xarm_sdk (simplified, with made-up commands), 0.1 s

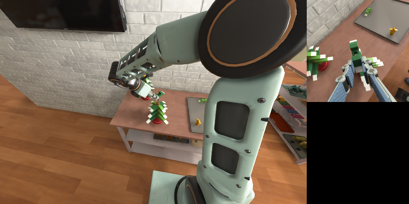R 456 212 275, 49 -40 -77, -63 -78 0, 20. Base. Camera 0 147 687, 70 11 -71, 15 -99 0
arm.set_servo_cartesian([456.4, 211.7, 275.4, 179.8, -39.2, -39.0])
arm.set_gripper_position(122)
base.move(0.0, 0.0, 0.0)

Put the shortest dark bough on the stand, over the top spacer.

arm.set_servo_cartesian([456.4, 211.7, 270.4, 179.8, -39.2, -38.9])
arm.set_gripper_position(3)
base.move(-0.1, 0.2, 0.0)
